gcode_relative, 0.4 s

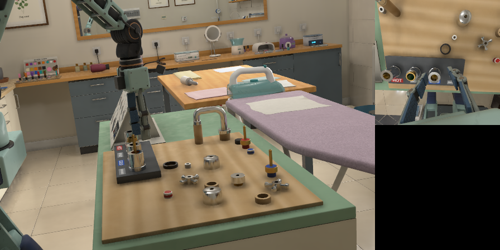R 434 85 123, 1 0 -100, 29 -96 0, 61. Base. Camera 365 -1171 436, 16 96 -24, 98 -19 -10

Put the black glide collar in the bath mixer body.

G91 G1 X59.6 Y-25.6 Z-43.5 A0.1 B0.2 C-4.3 S63.6
